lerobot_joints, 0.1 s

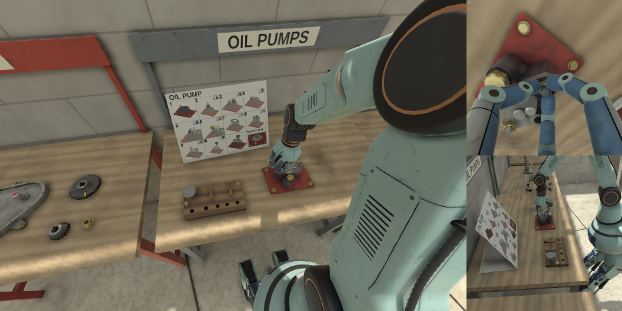R joints 13 10 123 3 38 -18, 358 -86 78, 0 -1 -100, 100 5 0, 11, tips 0 -14 146, 15 2 145, -6 10 144. Torso joints 243. Base. Camera 46 190 633, 59 -15 -79, -25 -97 0
{"j1.pos": 12.7, "j2.pos": 9.7, "j3.pos": 123.3, "j4.pos": 2.9, "j5.pos": 37.7, "j6.pos": -17.6, "grip.pos": 8, "thumb_x.pos": 0.0, "thumb_y.pos": -13.7, "thumb_z.pos": 146.0, "index_x.pos": 15.4, "index_y.pos": 1.9, "index_z.pos": 145.3, "middle_x.pos": -6.4, "middle_y.pos": 9.7, "middle_z.pos": 143.6, "t1.pos": 242.8, "forward.pos": 0.0, "left.pos": 0.0, "turn_left.pos": 0.0}

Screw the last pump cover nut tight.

{"j1.pos": 12.7, "j2.pos": 9.9, "j3.pos": 123.3, "j4.pos": 3.6, "j5.pos": 37.4, "j6.pos": -12.7, "grip.pos": 5, "thumb_x.pos": 0.0, "thumb_y.pos": 8.2, "thumb_z.pos": 133.0, "index_x.pos": -15.0, "index_y.pos": -4.5, "index_z.pos": 126.4, "middle_x.pos": 8.1, "middle_y.pos": -9.5, "middle_z.pos": 129.8, "t1.pos": 242.7, "forward.pos": 0.0, "left.pos": 0.1, "turn_left.pos": 0.0}
